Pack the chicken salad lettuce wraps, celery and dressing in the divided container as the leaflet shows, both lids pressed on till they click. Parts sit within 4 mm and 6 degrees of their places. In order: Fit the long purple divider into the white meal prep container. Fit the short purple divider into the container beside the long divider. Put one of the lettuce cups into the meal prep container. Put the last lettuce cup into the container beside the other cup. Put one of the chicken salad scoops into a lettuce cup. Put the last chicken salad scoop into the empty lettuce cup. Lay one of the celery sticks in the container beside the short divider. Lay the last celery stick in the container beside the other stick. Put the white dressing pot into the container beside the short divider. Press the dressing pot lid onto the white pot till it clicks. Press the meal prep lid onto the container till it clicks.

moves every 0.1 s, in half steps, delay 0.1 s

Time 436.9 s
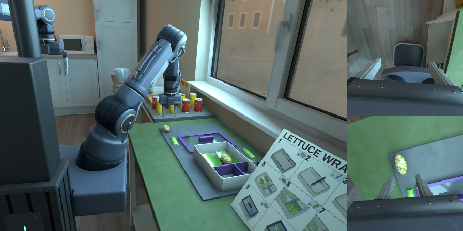C521 R499612533500600499598500520049e499509467 L371551492500600500598500517110e335489423

R492526507
R498506499
R499498497501500498500
hold
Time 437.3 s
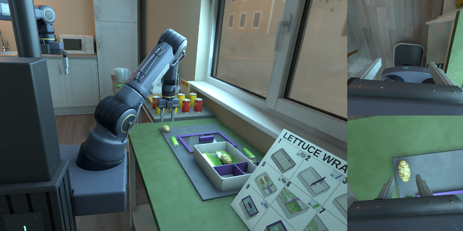C521 R498617535500600500596500527049e500513471 L371551492500600500598500517110e335489423

R498498499500500500500
hold
R499502497
R497520496500494500500
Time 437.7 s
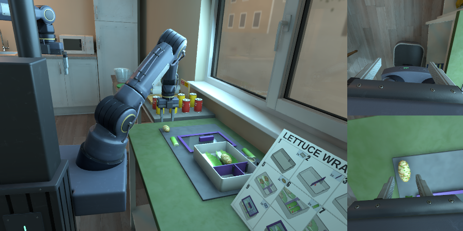C521 R498617535500600500596500527049e500513471 L371551492500600500598500518110e335489423

R495540497500490500500
R495544497
R496536498
R499520497
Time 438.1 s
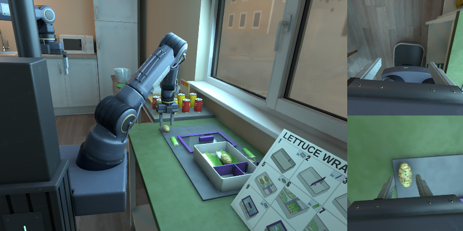C521 R497625535500600500595500532049e501516474 L371551492500600500598500518110e335489423

R499512497
hold
hold
R498496499500500500476
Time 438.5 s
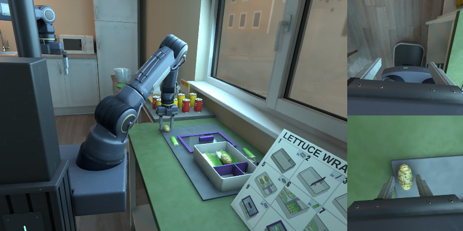C521 R497628535500600500595500532049e501518476 L371551492500600500598500518110e335489423

hold
hold
hold
hold
